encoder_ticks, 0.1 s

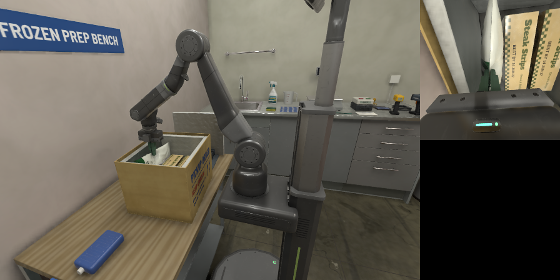R joints -5 35 89 0 53 -90, 553 -24 234, 4 1 -100, -100 -8 -5, 2. Torso joints 539. Base. Camera -33 711 650, 32 -87 -38, -94 -33 -5
1995,2446,3059,2052,2656,1021,2,539,0,0,2048

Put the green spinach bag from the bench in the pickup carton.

1995,2462,3069,2051,2629,1020,4,539,0,0,2048
